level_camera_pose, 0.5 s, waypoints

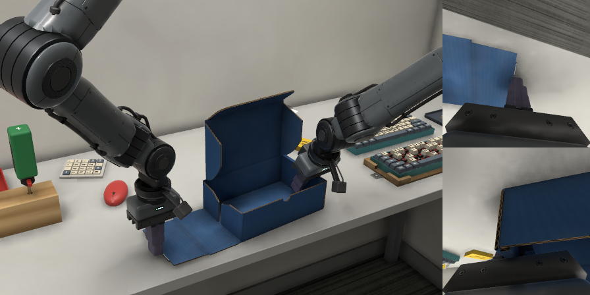R 200 694 1124, -24 88 41, -83 3 -55, 14. L -124 700 892, -1 100 -1, -83 -1 -56, 0. Base. Camera 1518, 1 47 88, 100 -1 0
R550674531476588541417503445014 L469675473499600499417499444000 B500500500

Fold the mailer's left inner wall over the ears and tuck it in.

R551675531475586543417504444010 L473666475502600502417503444005
